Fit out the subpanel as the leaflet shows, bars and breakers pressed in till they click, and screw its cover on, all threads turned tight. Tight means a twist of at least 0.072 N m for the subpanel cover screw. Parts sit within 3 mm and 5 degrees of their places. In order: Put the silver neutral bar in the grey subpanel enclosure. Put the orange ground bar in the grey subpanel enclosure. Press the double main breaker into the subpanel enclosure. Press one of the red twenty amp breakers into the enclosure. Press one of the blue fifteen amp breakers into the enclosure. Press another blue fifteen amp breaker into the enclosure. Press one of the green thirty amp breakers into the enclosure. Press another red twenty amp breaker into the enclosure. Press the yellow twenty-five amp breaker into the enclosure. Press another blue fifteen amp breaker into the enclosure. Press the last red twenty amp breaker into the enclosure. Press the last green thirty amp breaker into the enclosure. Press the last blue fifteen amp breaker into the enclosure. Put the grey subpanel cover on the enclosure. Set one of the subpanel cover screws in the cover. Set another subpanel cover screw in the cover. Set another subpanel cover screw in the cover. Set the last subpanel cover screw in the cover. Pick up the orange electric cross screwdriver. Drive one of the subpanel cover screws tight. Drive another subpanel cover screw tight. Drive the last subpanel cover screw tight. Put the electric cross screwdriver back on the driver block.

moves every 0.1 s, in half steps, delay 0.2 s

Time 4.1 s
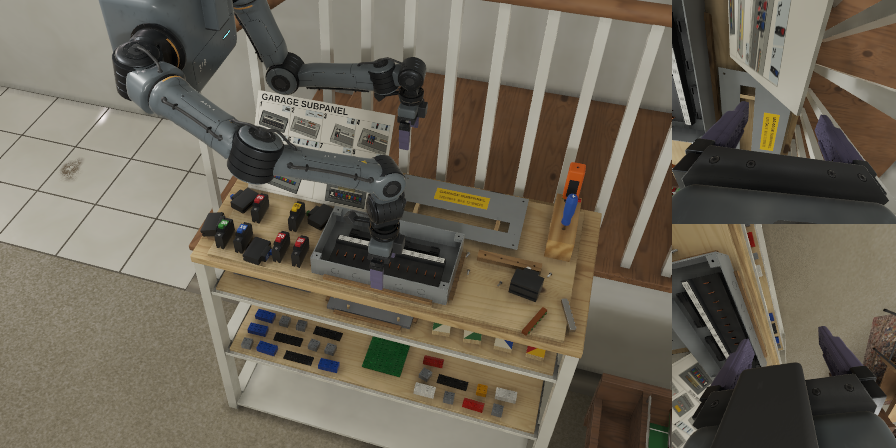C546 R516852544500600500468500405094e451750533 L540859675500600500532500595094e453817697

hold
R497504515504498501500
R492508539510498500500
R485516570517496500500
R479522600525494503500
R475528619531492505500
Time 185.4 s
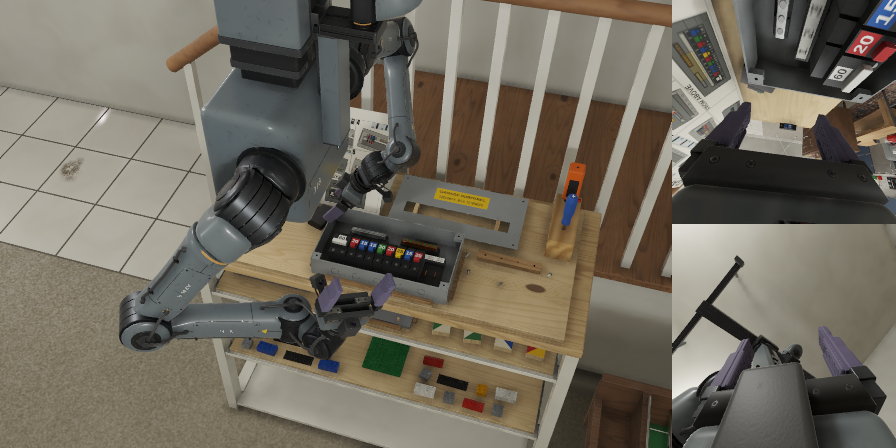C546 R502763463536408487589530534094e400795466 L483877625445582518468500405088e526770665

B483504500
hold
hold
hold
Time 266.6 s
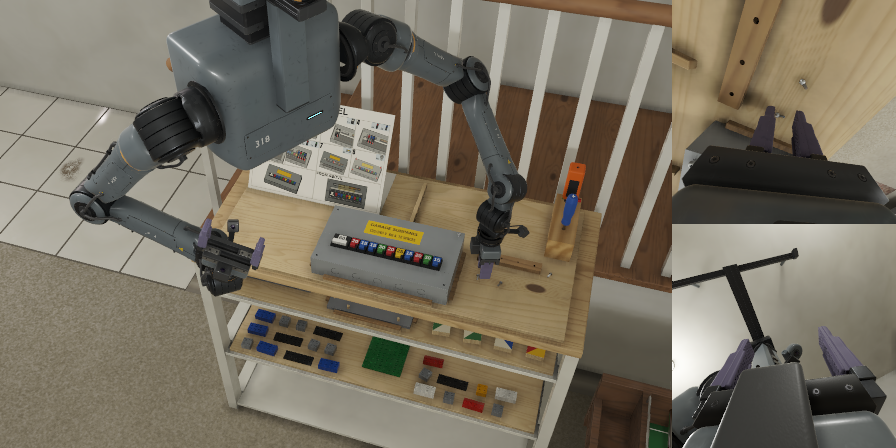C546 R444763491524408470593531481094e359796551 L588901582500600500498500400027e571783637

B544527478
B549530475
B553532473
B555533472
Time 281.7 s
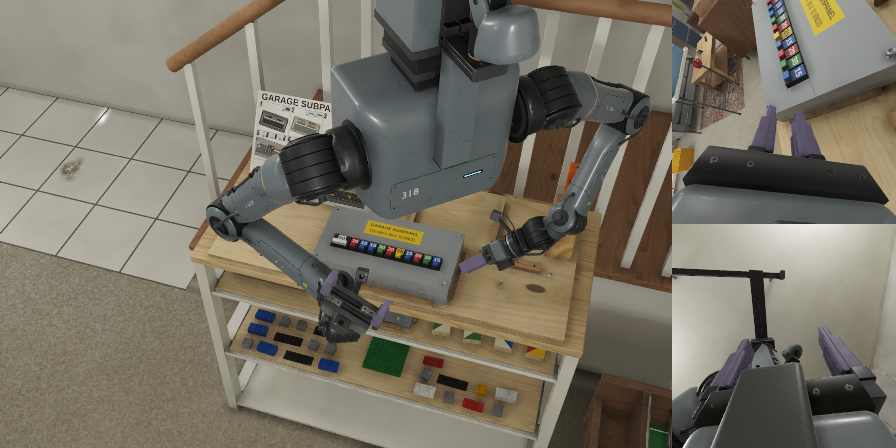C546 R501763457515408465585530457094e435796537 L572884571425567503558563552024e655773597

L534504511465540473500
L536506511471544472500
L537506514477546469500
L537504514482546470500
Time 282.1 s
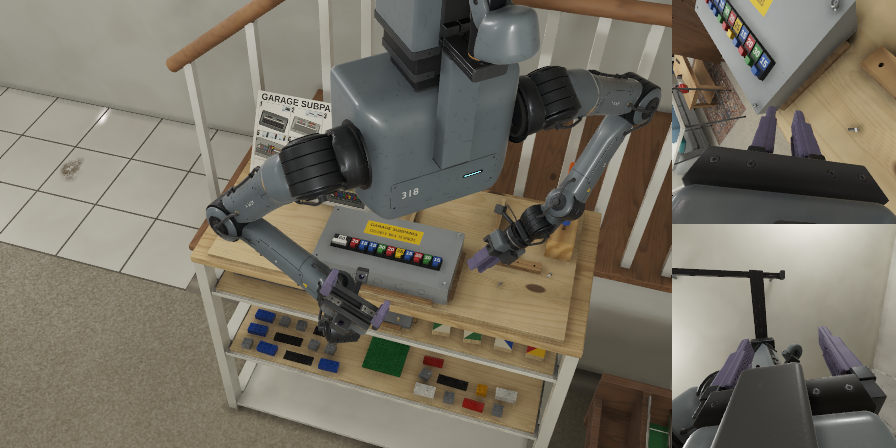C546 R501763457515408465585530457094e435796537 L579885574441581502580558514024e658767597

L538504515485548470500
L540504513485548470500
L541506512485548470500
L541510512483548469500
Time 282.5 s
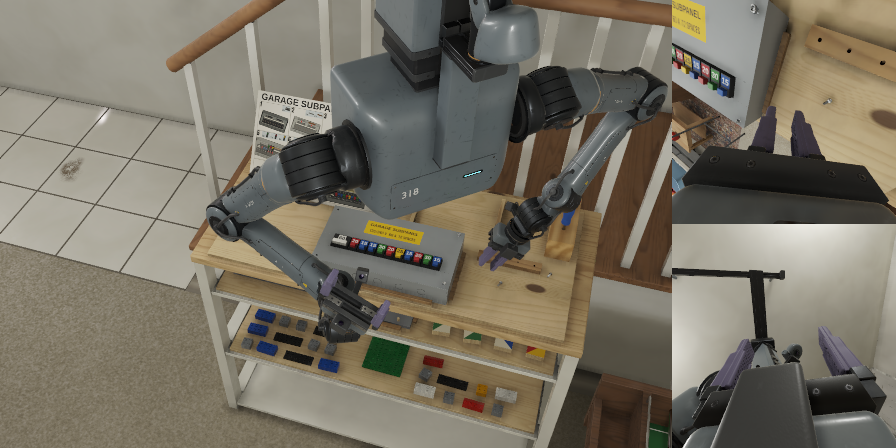C546 R501763457515408465585530457094e435796537 L587886577464593507590537475024e659764597

L538526509485548470500
L535550510486546471500
L528560505487536476500
L519552504490526483500
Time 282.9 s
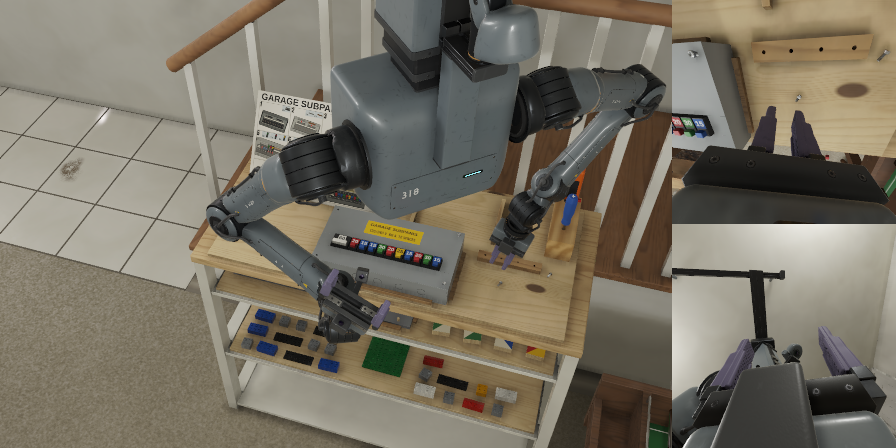C546 R501763457515408465585530457094e435796537 L595889579485599506582515445024e658765598

L512534501494514491500
L504514501498506496500
L500504500
hold
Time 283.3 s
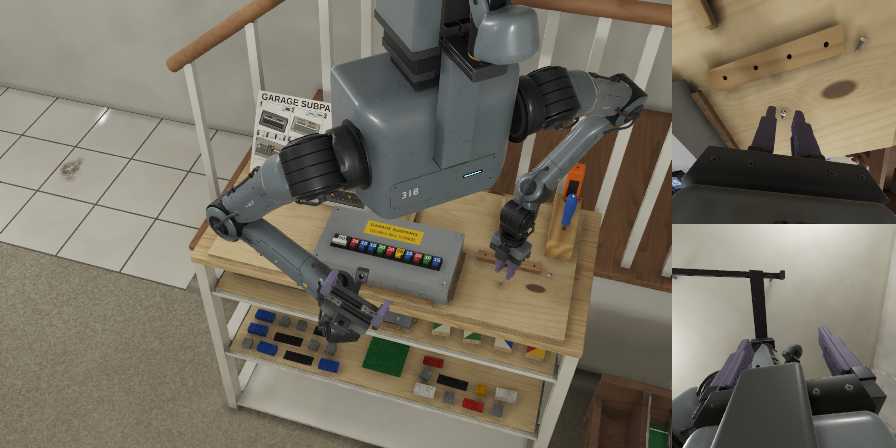C546 R501763457515408465585530457094e435796537 L600900580499600500569501428024e651773601

hold
hold
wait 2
L500514500
L500528500
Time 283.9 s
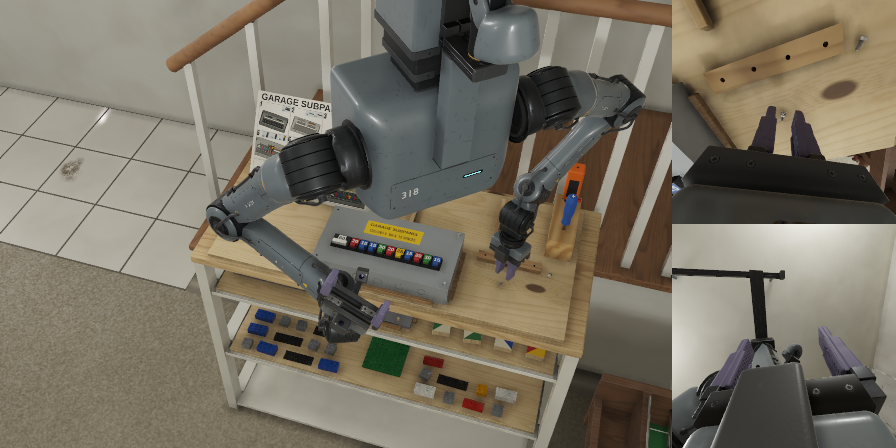C546 R501763457515408465585530457094e435796537 L600900580500600500569500428024e650773601

L500532497
L501530498
L502520501
L500510500
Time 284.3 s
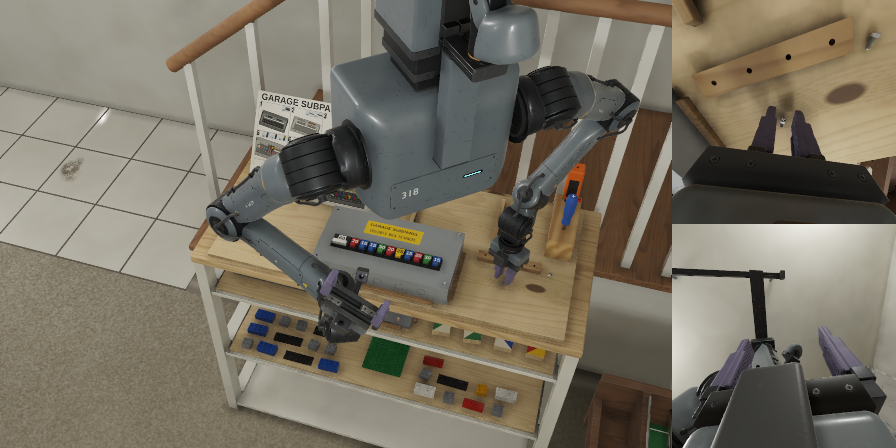C546 R501763457515408465585530457094e435796537 L600906580500600500569500428024e648777601

hold
hold
hold
L499500502498500499492
hold
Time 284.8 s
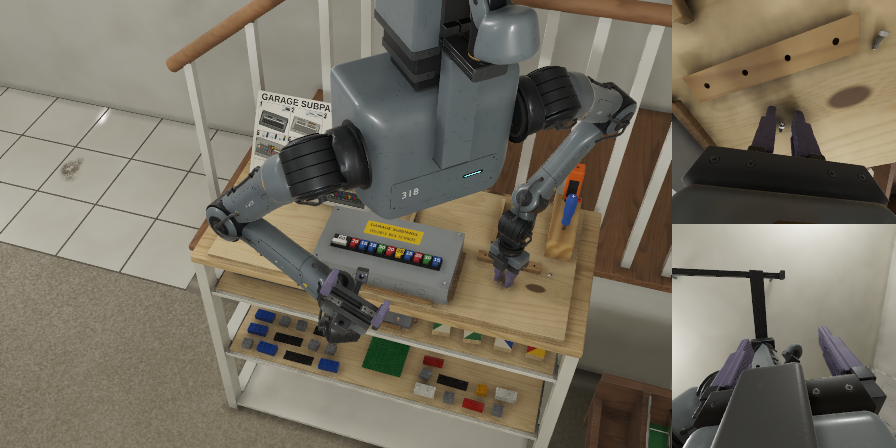C546 R501763457515408465585530457094e435796537 L600908580500600500569500428024e647778601

hold
hold
hold
L500500500500500500493
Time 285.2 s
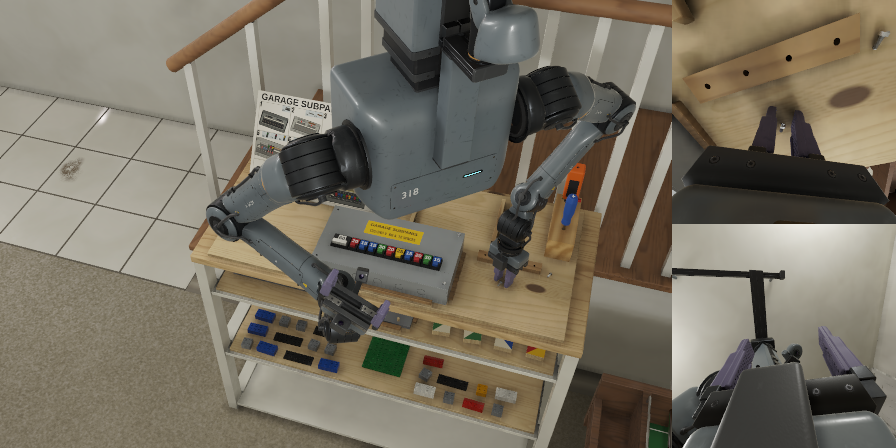C546 R501763457515408465585530457094e435796537 L600908580500600499569499428016e646778601

hold
L500500500500500500497
hold
L500500500500500500497
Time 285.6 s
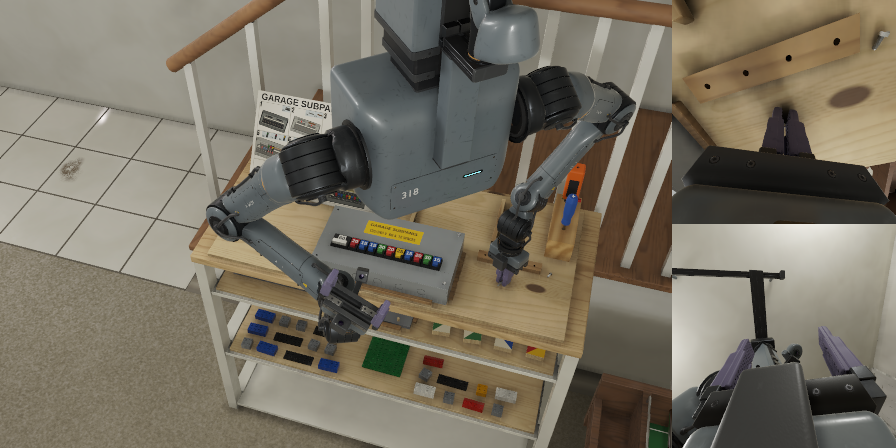C546 R501763457515408465585530457094e435796537 L600908580500600499569499428008e646778601

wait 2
L500472500
L500440500
L503412502
L500398500
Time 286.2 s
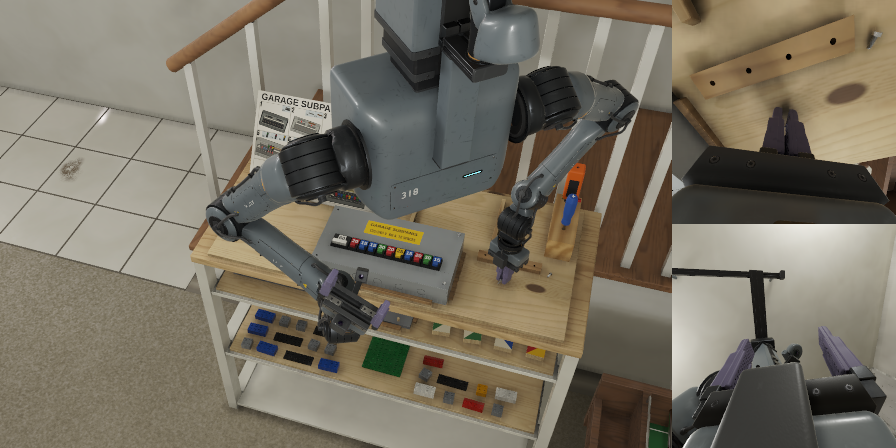C546 R501763457515408465585530457094e435796537 L600901580500600499569500428008e649774601

L500412500
L500438500
L498468499
hold
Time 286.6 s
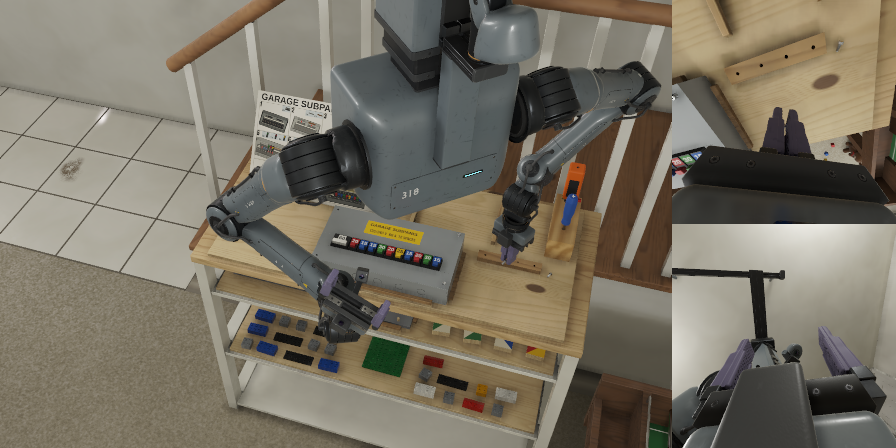C546 R501763457515408465585530457094e435796537 L600883580500600500569500428008e657763600

L500500500
hold
B500500501
B499500509
B499501525
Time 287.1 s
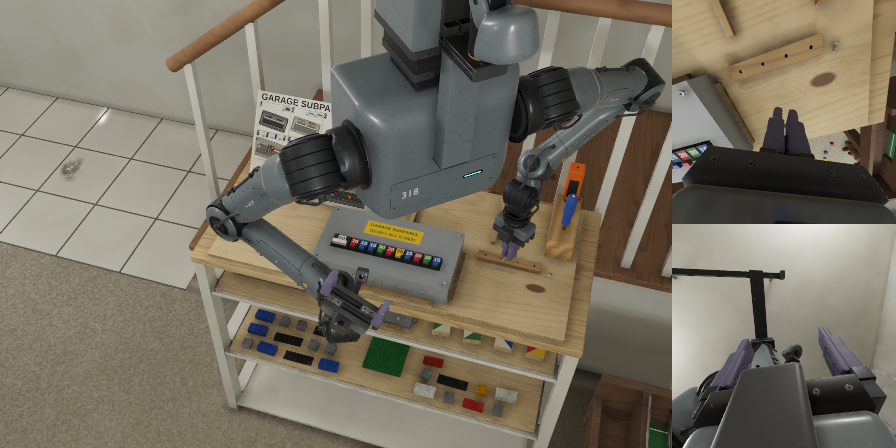C546 R501763457515408465585530457094e435796537 L600882580500600499569499428008e658762600

B498502542
B497503554
B497503562
B497503565
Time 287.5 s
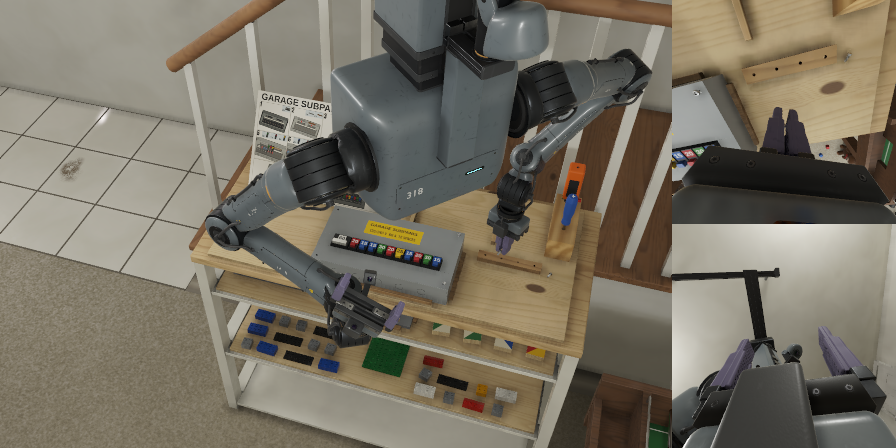C546 R509763455518408466588530465094e435796531 L596882587500600499575499434008e653762610

B498503561
B498503553
B498502541
B499501525
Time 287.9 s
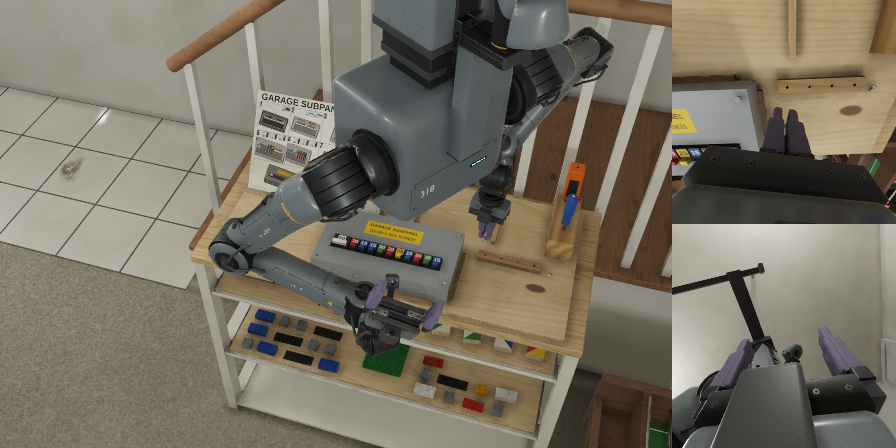C546 R527763453525408471594530484094e440796510 L585882601500600499587499451008e634762637

L498500499502500501500 B500501511
B500501512
B499502526
B499503544
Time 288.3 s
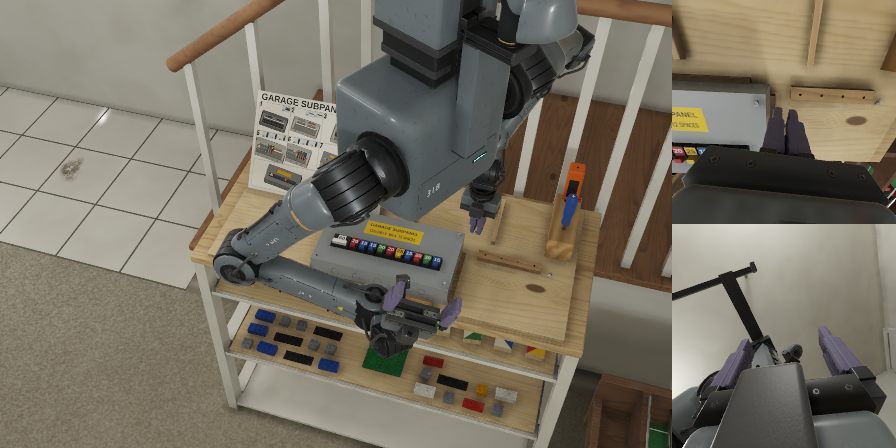C546 R533763453527408472595530489094e442796505 L582882604500600500590500457008e629762643

B499503557
B498504564
L500500500 B498504565
B499504560
